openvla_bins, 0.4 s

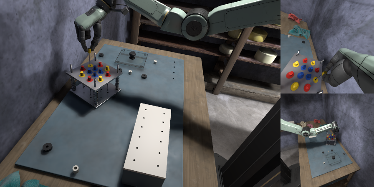R -221 -196 797, -17 77 61, -80 25 -54, 0, tips 20 42 148, 22 67 150, 8 54 76, -13 51 67. Base. Camera 1493, 12 -75 -66

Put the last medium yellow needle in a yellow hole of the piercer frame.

126 136 134 128 130 126 0 128 125 129 127 131 130 128 128 128 128 128 128 128 128 128
